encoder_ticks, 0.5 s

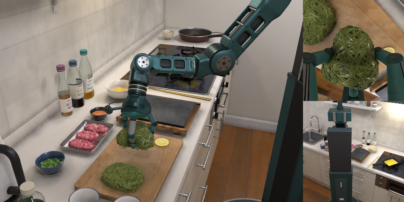R joints 1 32 65 37 -80 113, 585 58 91, 0 0 -100, -42 -91 0, 56, tips 0 -43 152, 29 17 151, -29 16 151. Torso joints 811. Base. Camera 722 943 681, -18 -87 -45, -98 21 0
2058,2414,2783,2467,1135,3333,56,0,-43,152,29,17,151,-29,16,151,811,0,0,2048

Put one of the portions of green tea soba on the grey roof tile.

2058,2415,2794,2465,1123,3342,38,0,-33,151,22,13,150,-22,13,150,811,0,0,2048
